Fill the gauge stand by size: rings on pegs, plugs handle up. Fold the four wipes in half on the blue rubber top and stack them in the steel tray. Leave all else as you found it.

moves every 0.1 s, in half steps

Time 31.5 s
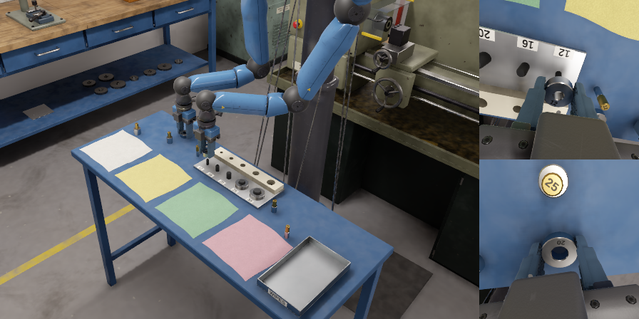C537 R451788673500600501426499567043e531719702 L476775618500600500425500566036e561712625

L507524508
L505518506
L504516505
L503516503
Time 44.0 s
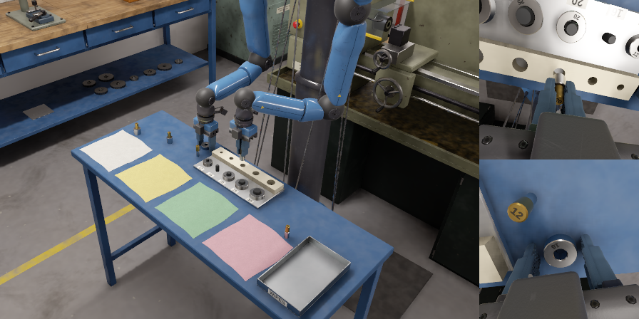C537 R474789651500600500425500566055e534718714 L510766610500600500425500566013e593720625

R503502503500500500460
R503502503500500500460
hold
R503504503500500500460
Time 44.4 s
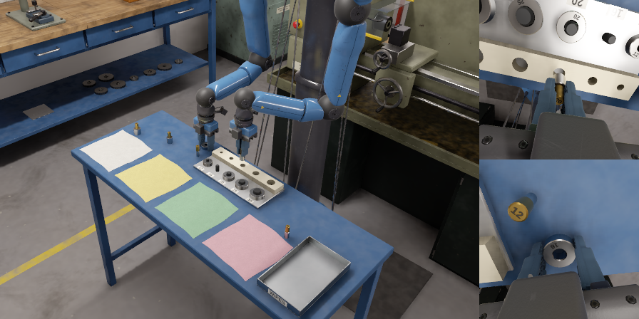C537 R474789651500600500425500566039e534718714 L510766610500600500425500566013e593720625

R503504503500500500490
R503504503500500500490
R503504503500500500490
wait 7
R503506503 L500502506
hold
hold
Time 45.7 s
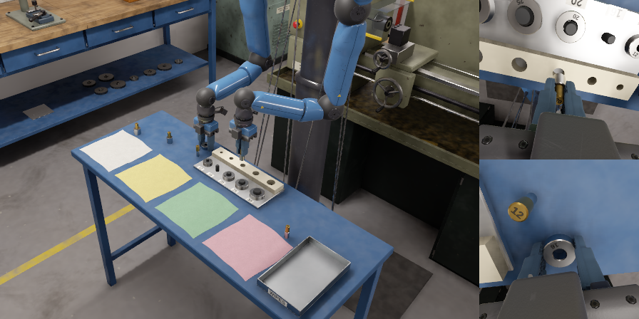C537 R474789651500600500425500566039e534718714 L510766610500600500425500566013e593720625

hold
L504508507
L505514509
L505520509
L505524509
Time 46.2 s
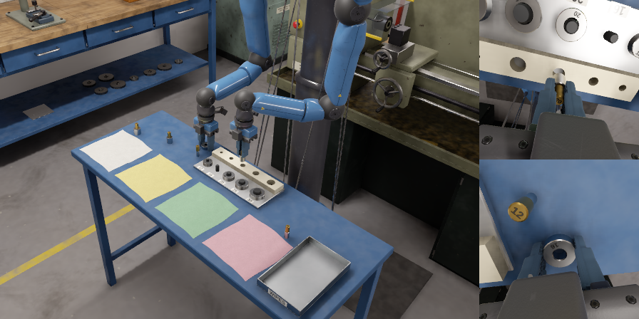C537 R474789651500600500425500566039e534718714 L510769611500600500425500566013e594720625

L505522509
L505516506
L502512506
L501514504
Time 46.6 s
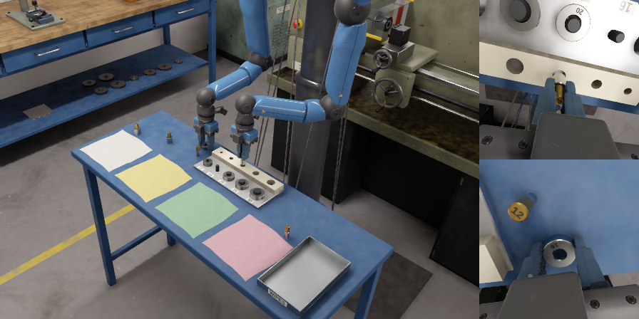C537 R474789651500600500425500566039e534718714 L511772611500600500425500566013e595720626

L501514504
L501512504
L501512504
L503510503
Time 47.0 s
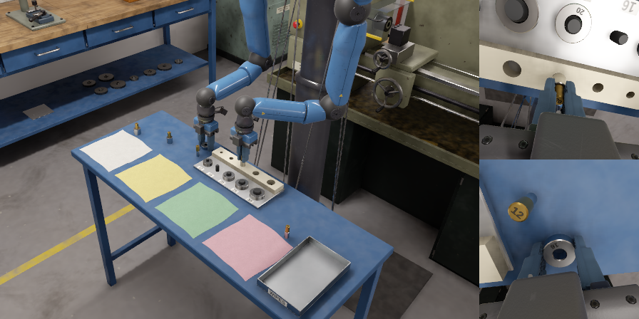C537 R474789651500600500425500566039e534718714 L511775611500600500425500566013e595720626

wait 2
L501504504
hold
L501504504
L501508504
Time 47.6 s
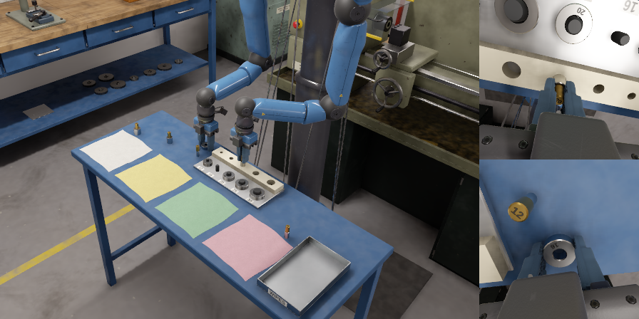C537 R474789651500600500425500566039e534718714 L511775611500600500425500566013e595720626

L501512504
L501514504
L501516504
L501516504
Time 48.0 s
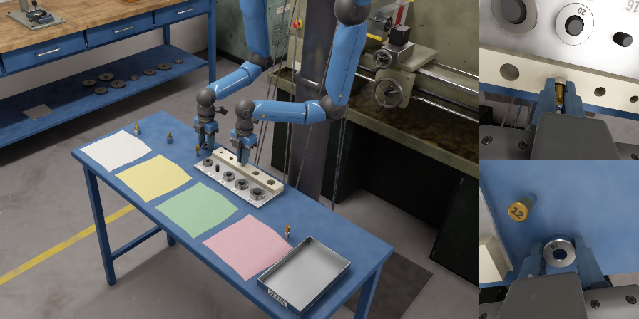C537 R474789651500600500425500566039e534718714 L511778611500600500425500566013e595720626

L503514503
hold
L501506504498500501527
hold
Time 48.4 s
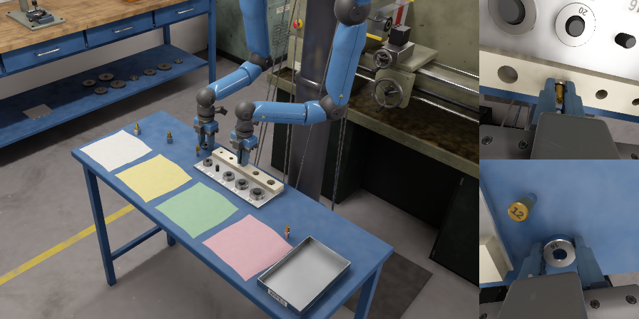C537 R474789651500600500425500566039e534718714 L511779611499600500425500566013e595720626

hold
hold
hold
hold
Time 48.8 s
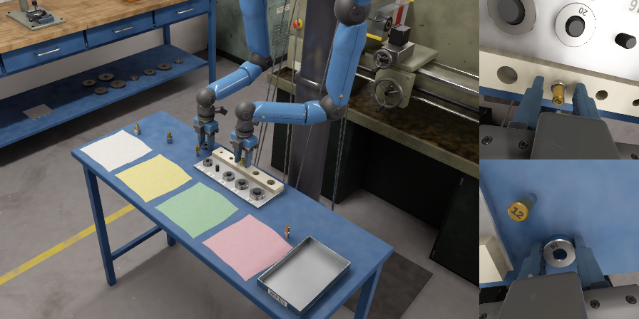C537 R474789651500600500425500566039e534718714 L511779611499600500425500566040e596720626

hold
hold
L501492504
L503480503
L504464502
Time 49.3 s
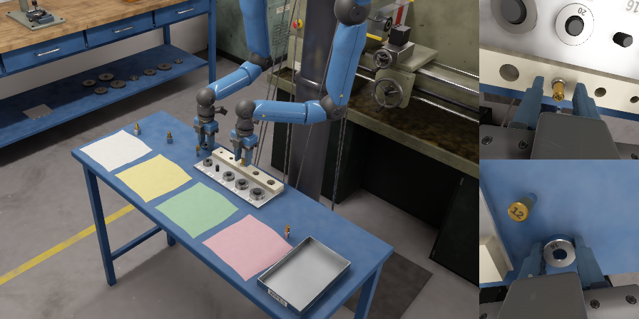C537 R474789651500600500425500566039e534718714 L511777611499600500425500566040e596720626

L505452496
L512456474
L520468450
R503498503 L530486431
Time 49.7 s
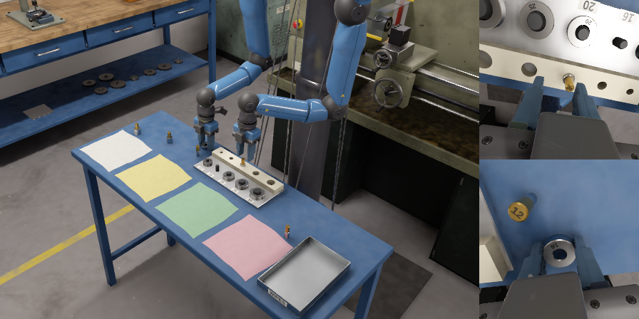C537 R474789651500600500425500566039e534718714 L513767605499600500425499566040e596720626

R503486503 L535498419
R503466503 L539502413
R504450502 L537504412
R504442502 L537504412
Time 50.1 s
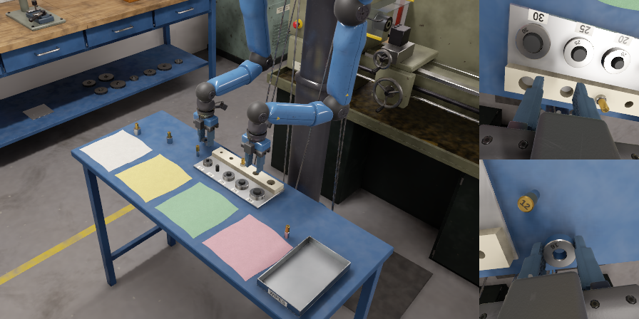C537 R474781651500600500425500566039e534717714 L521766585499600500425499566040e598720625

R503440495 L537502412
R509450476 L537502412
R513464454 L537504412
R517482435 L537504409
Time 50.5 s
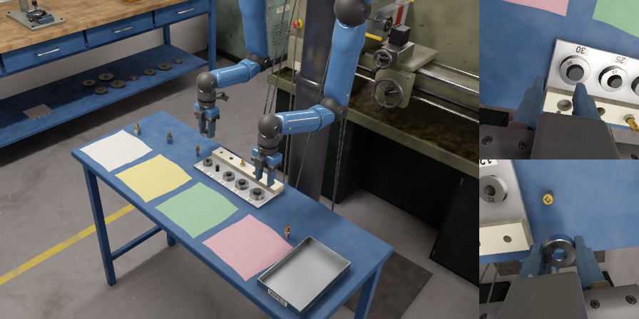C537 R476769645500600500425499566039e531718713 L530766565499600500425499566040e595720622

R521496423 L537504409
R524504418 L537504409
R523506417 L539502411
R524504418 L537500412
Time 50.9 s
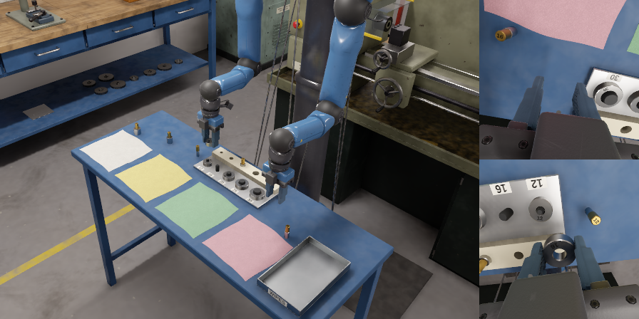C537 R480769627500600501425499566039e521720703 L538767545499600500425499566040e590719614

R524504421 L537502415
R520504429 L532510427499498498500
R517504440 L525516444
R513502460 L517522464
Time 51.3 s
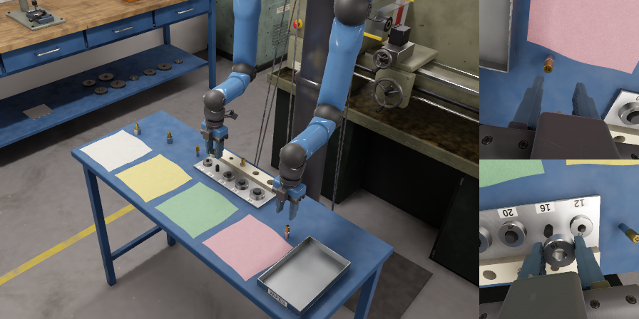C537 R484770611500600501425499566039e516720691 L544768528500600501425500566040e587717604

R510502478 L510528481
R506502492 L508532493
L506534500
L504536502
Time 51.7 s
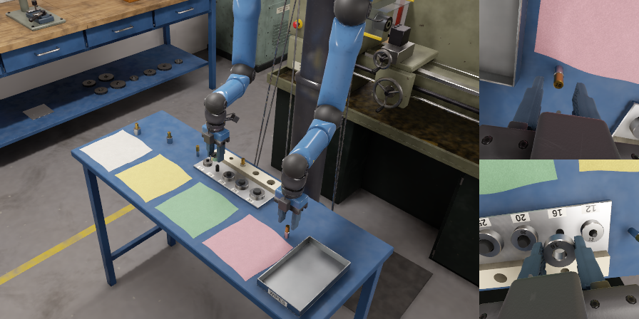C537 R485770607500600500425500566039e515720688 L546775525500600500425500566040e587716602

L501536502
L501530502
L501522502
L501510502498500501500
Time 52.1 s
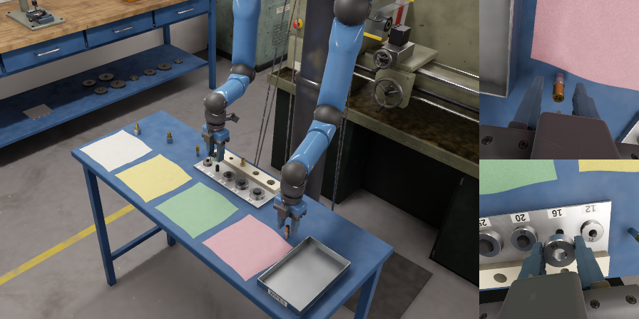C537 R485770607500600500425500566039e515720688 L546782525500600500425500566040e587716602

hold
hold
L503498500498500501460
hold
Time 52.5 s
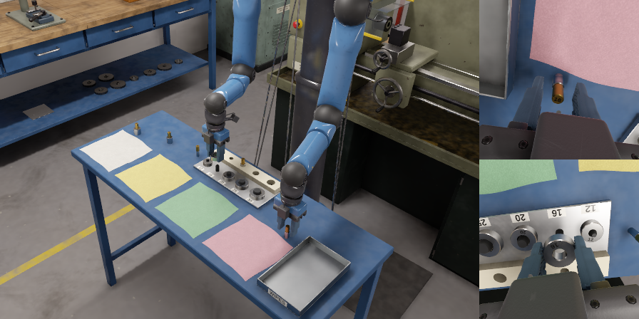C537 R485770607500600500425500566039e515720688 L546782525500600500425500566040e587716602

hold
hold
hold
hold
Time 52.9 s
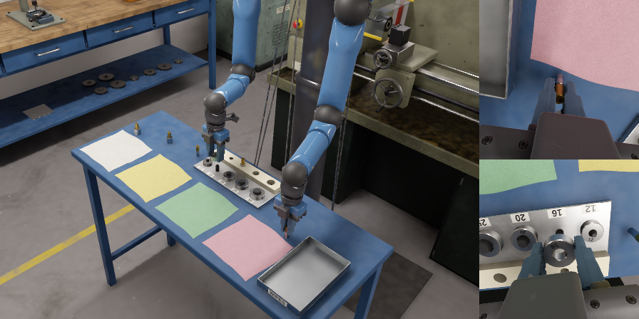C537 R485770607500600500425500566039e515720688 L546782525500600500425500566013e587716602

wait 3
R504500502
hold
hold
R503500500
hold
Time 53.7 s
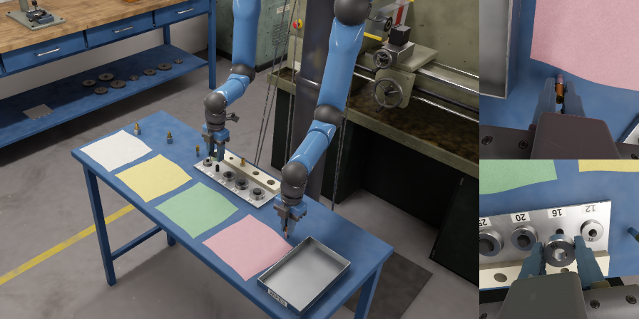C537 R485769607500600500425500566039e515720688 L546782525500600500425500566013e587716602

hold
R507510505
R509520508
R511528509
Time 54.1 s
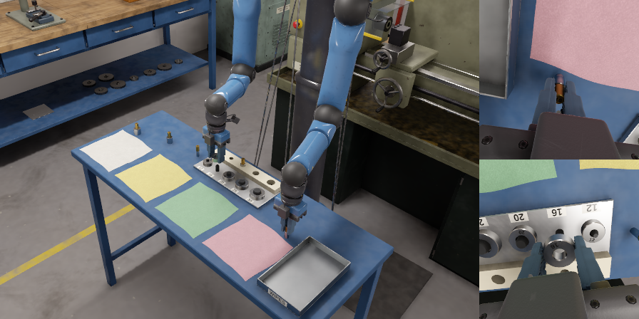C537 R486772608500600500425500566039e516720689 L546782525500600500425500566013e587716602

R511532509
R508528506
R507520505
R505516503
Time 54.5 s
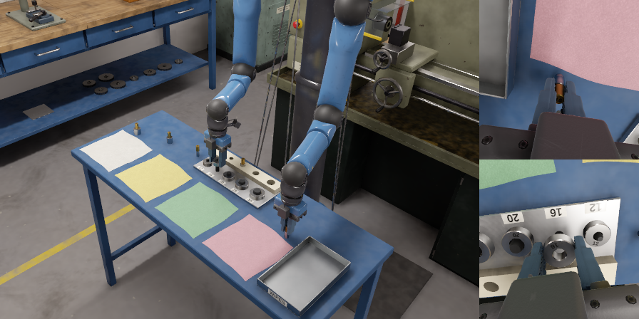C537 R487777609500600500425500566039e516720691 L546782525500600500425500566013e587716602

R504518502
R503518500
R503516500
R504516502
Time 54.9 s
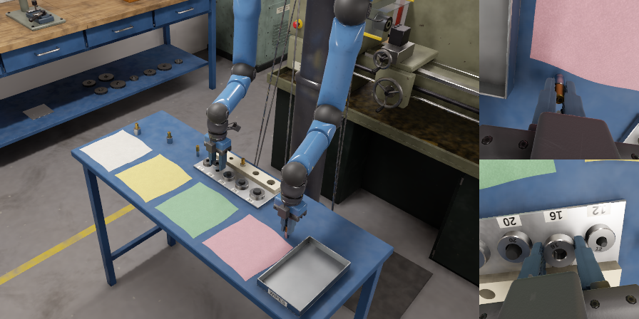C537 R487781609500600500425500566039e516720691 L546782525500600500425500566013e587716602

R504516502
R504516502
R504516502
R504516502
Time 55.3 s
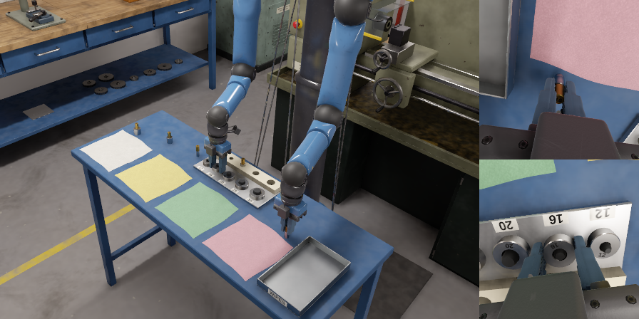C537 R487785609500600500425500566039e516720690 L546782525500600500425500566013e587716602

R504514502
hold
R504504502500500500510
R504504502500500500506
hold
